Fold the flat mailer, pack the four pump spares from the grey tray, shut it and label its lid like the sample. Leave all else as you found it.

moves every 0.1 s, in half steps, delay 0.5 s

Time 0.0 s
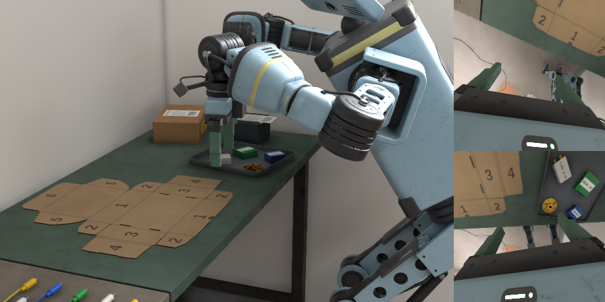C518 R506626717499600500521500598110e529581790 L497618608499600500522500598110e555591564

hold
B500501500
B499503499
B498507498
B496511498
B495514497
B494517496
B493520496
B492523495
B492526495
B491529494
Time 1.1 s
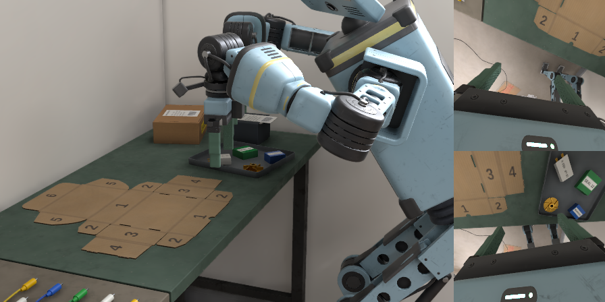C518 R506626715499600500521500598110e529581788 L496618606499600500522500598110e555591562

B490531493
B489533493
B489535493
B488536492
B488538492
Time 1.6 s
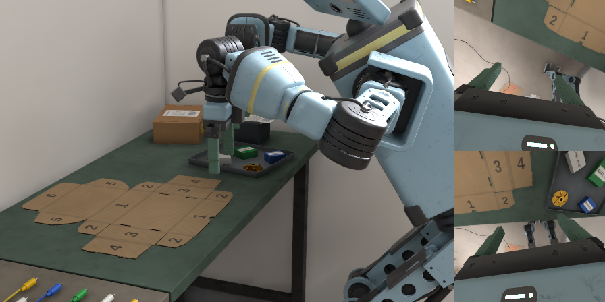C518 R508626705499600500523500597110e532581777 L496618596499600500524500597110e554591551

B487539492
B487539491
B487539491
B487540491
B487539492
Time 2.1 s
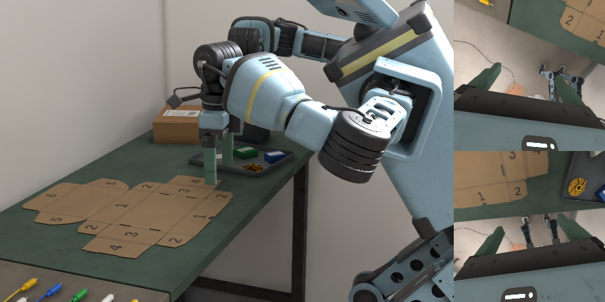C518 R509626690499600500525500597110e536581760 L495618582499600500526500597110e552591534

B487539492
B488538492
B488537492
B489535492
B489533493
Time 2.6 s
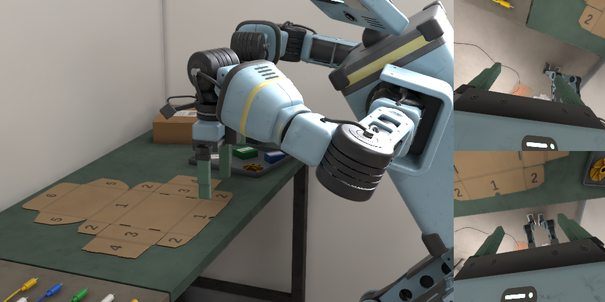C518 R511626672499600500528500596110e540581741 L494618564499600500529500596110e549591514

B490531493
B490529494
B491527494
B492525495
B493521496
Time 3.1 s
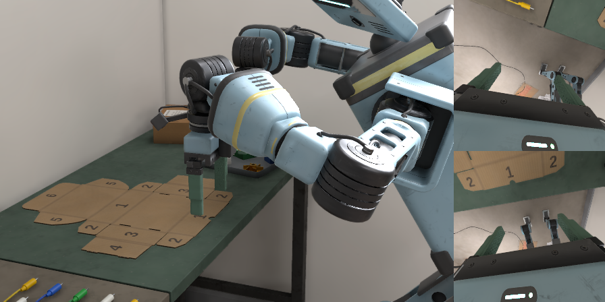C518 R512626651499600500532500595110e543581722 L491618544499600500532500595110e545591495

B494518496
B495515497
B497511498
B498508498
B498505499
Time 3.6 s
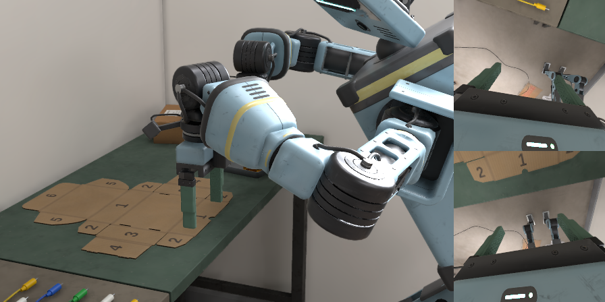C518 R513626639499600500534500594110e545581707 L490618532499600500534500594110e542591480

hold
hold
hold
hold
hold
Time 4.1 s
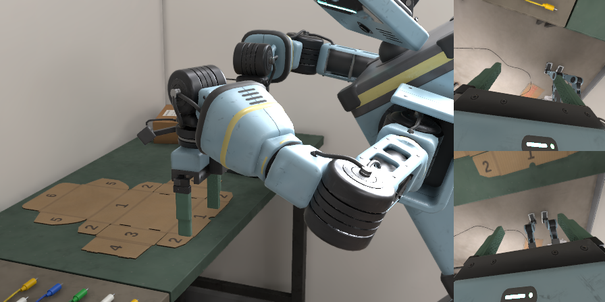C518 R513626631499600500535500594110e546581700 L488618524499600501535500594110e540591473

hold
hold
hold
hold
R501502498498502499500
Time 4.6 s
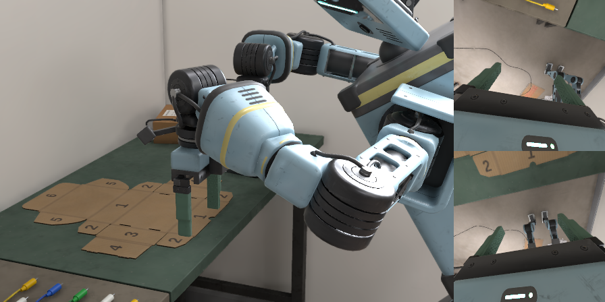C518 R513626631499600500535500594110e546581700 L488618524499600500535500594110e540591473

R502504493495504497500
R502506487493508496500e498498499
R505508480490512495500e499498498
R507508475487516491500e498500499
R509510468484520488500e496508495
R510510462481526485500e496506495
R510510455478530481500e497506497
R509510452475534478500e497510497
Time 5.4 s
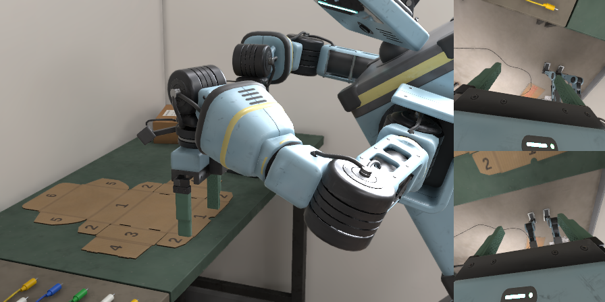C518 R513627630500600498537502593110e546582700 L488618524499600500535500594110e540591473

R506506448474538476500e497510497
R503502445473544472500e500504500
R500502442472550467500e497510497
R494494437470554463500e497512497
R486490437471558458500e497514497
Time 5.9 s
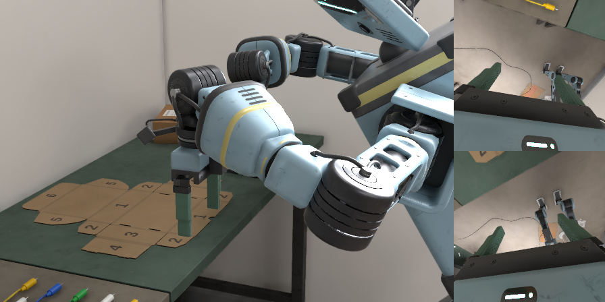C518 R516630620510597480557511582110e546583699 L488618524499600500535500594110e540591473

R476484438470564455500e497512497
R464484442471568450500e497514497
R451482447470570446500e497514497
R437480454469574442500e500510500
R423482464467578437500e500510500
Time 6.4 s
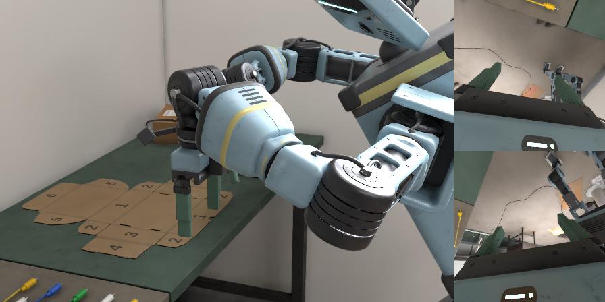C518 R516630605521584449588507547110e545585698 L488618524499600500535500594110e540591473

R408488479468580432500e496514495
R396496495467582430500e497518497
R384504511465584429500e499514498
R379514529462586428500
R374526547460588428500
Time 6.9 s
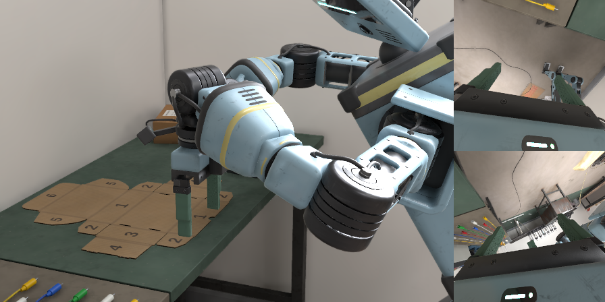C518 R505625590511556418594466490110e544588697 L488618524499600500535500594110e540591473

R379534562457588431500
R388538572456588434500
R404540572456584440500
R425542564457576446500e496524487
R445550555463568450500e496528485
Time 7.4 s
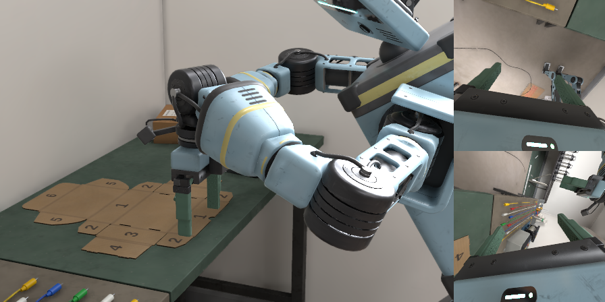C518 R476625590470531410529413460110e543592695 L488618524499600500535500594110e540591473

R463558552467564451500e494522481
R478566554473562451500e497522484
R486562567489558455500e495512483
R494554579508552464500e496498487
R499532590526544474500e495482489
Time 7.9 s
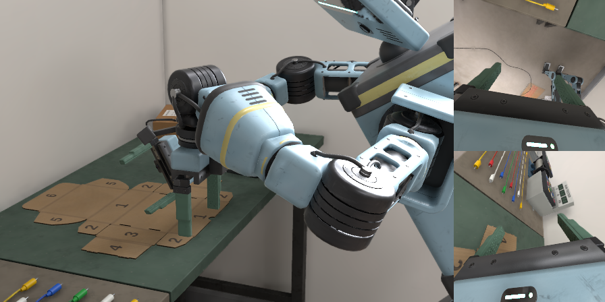C518 R449635608427530439457410508110e542597693 L488618524499600500535500594110e540591473

R507522596533538476500e496476493
R515512594530536475500e496478493
R520506592519542472500e499482496
R526500590499556469500e499482496
R529492579479568471500e500486500
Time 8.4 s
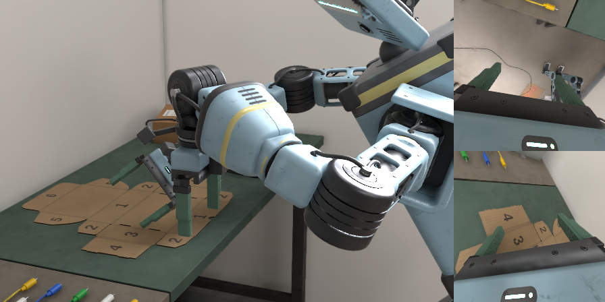C518 R443650625419554476443436551110e541601689 L488618524499600500535500594110e540591473

R532488566467574472500e500490500
R536490552463572473500e498494501
R536490537464566475500e501492502
R539490526468562476500
R539486518471556477500
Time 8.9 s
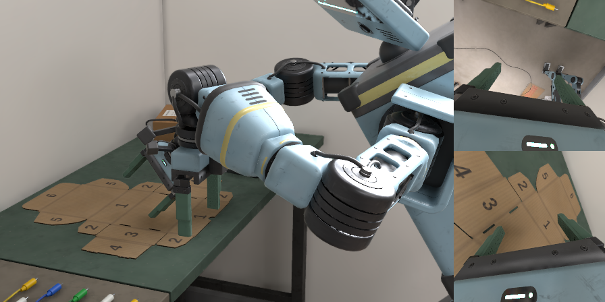C518 R447654650435574517448441562110e541596688 L488618524499600500535500594110e540591473

R536488510474548476500
R533486507477540479500
R531486499480534481500e501492502
R525486501482530482500
R520486498485524486500
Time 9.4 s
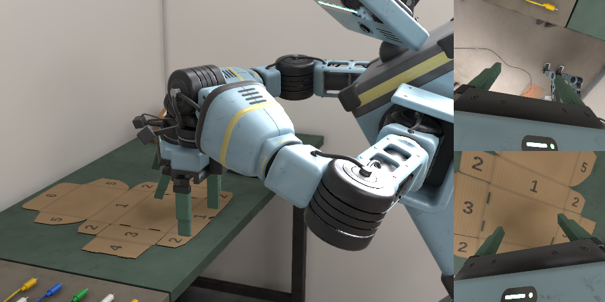C518 R457651662469593520491476597110e541594689 L488618524499600500535500594110e540591473

R518490497488518489500
R512492499493512492500
R508496500496508493500
R504498499497504497500
hold
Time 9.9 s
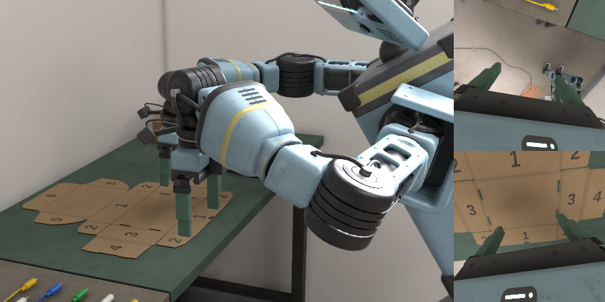C518 R466647664492600507525496597110e541593689 L488618524499600500535500594110e540591473

hold
hold
L495500506500504500500
L487500514502508499500
L478502523504514499500
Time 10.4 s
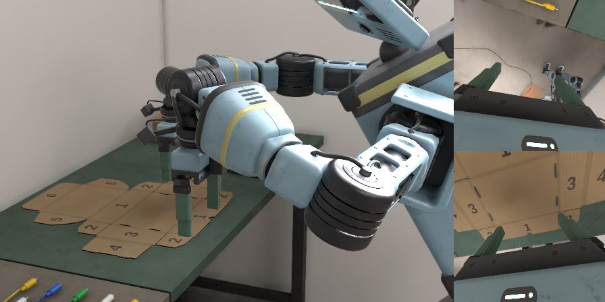C518 R469646663500600500535500594110e541593689 L488618524499600500535500594110e540591473

L470502532504518499500
L462502542504524499500
L457504554506530500500
L452506564508534500500
L447508576508538500500
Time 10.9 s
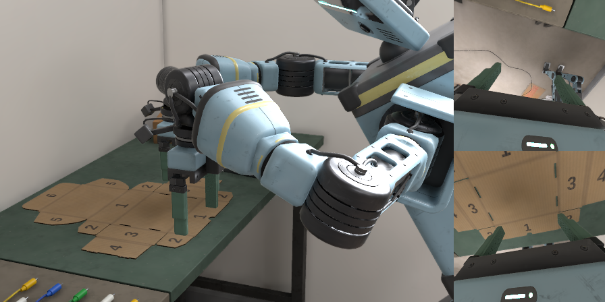C518 R469646663500600500535500594110e541593690 L487618525499600501538499593110e539591473

L446512586509540502500
R500500500 L446516595511542503500e439490562
L447518603511546503500e438488568
L450520608511546503500e440492574
L456526615511548503500e440498582
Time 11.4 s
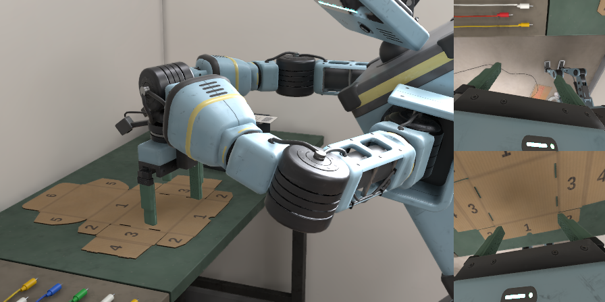C518 R469646663500600500535500594110e541593690 L476619540502600507562494578110e527588481

L462530619511548503500e446502586
L467532624512546505500e453504589
L474534624512546507500e458508591
L481534620512544507500e464510592
L488534616510542507500e470512592
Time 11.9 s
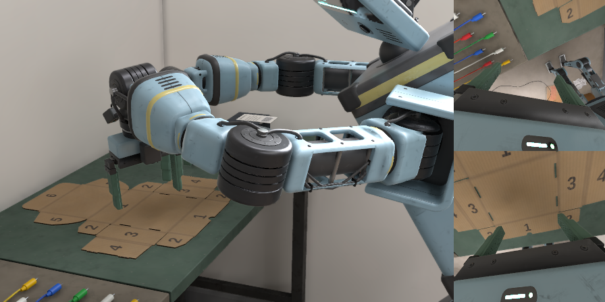C518 R469645663500600500535500594110e541593690 L462624567505599515588489546110e510586499

L494532608510538507500e480510583
L500530600510534507500e486510575
L503530591509530508500e490516567
L506526579509526508500e493512560
L507520569508524506500e495508556
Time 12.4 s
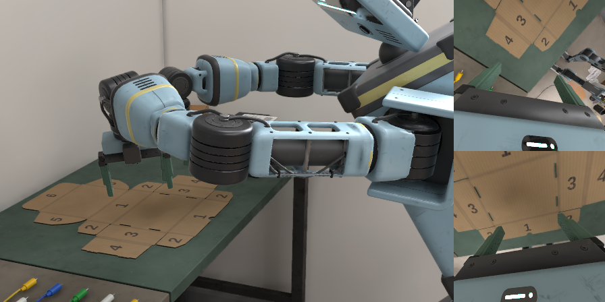C518 R469646663500600500535500594110e541593690 L456633600509597522599490504110e498588524

L507516554506520505500e501506539
L507516538503514503500
L503506524503508503500
L501502512
hold
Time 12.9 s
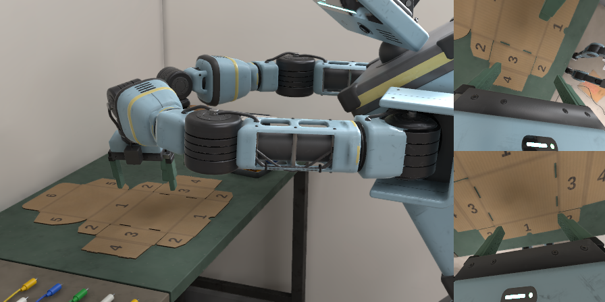C518 R469645663500600500535500594110e541593690 L456640625510596527596497474110e494591544

hold
hold
R498552499500500500480
R493604498
R495616497e499556482
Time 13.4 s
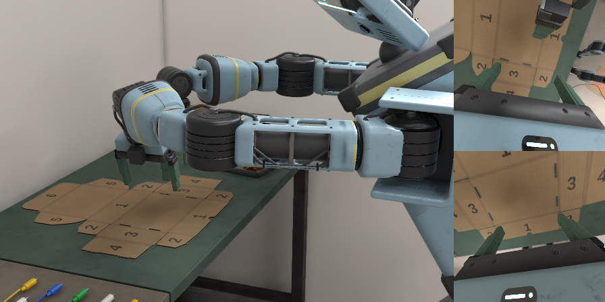C518 R469645663500600500535500594110e541593690 L458642633511595529594500465110e494592552

R496590499e502540485
R500566500e500530487
R502546499
R512522497
R529522492
R544522485
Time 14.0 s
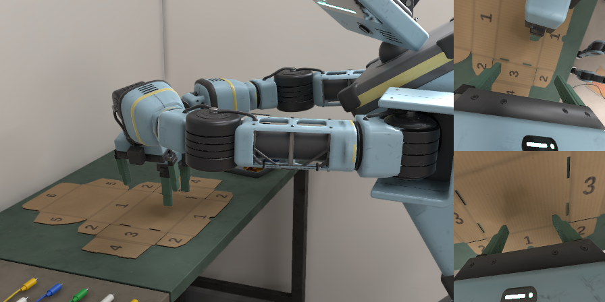C518 R468662663500600500535500594090e541602687 L458643633511595529594500465110e494592551

R555522482
R560522478
R561522480
R561522480
R559522481e515506531
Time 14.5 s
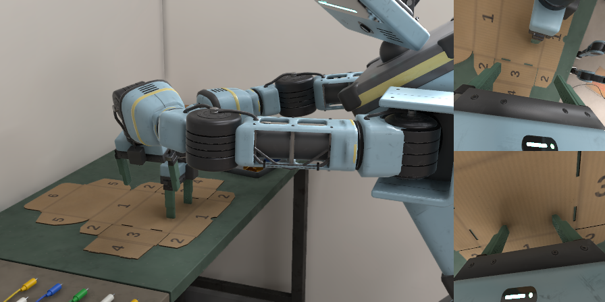C518 R470670662498600500535500594090e542605689 L458643633511595529594500465110e494592551

R561522480e515506529
R559522481e514508525
R498500501500500500500
hold
hold
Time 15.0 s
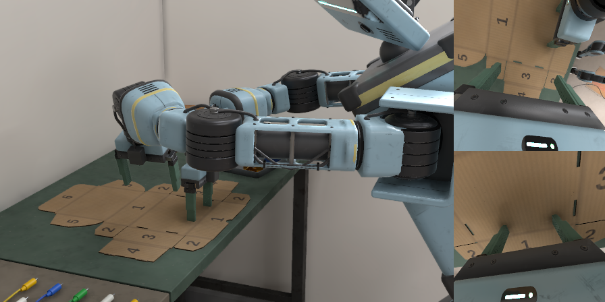C518 R482670658498600500535500594090e546605700 L458642633511595529594500465110e494592551

hold
hold
R500508500499504498500
R502512499499506496500
R512514497
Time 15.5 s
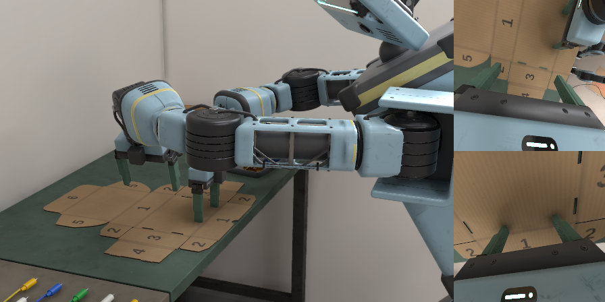C518 R486670656498600500535500594090e547605703 L458643633511595529594500465110e494592551

R523514493
R533514491499498498500
R536514489
R538514489
R540514486
R536514489
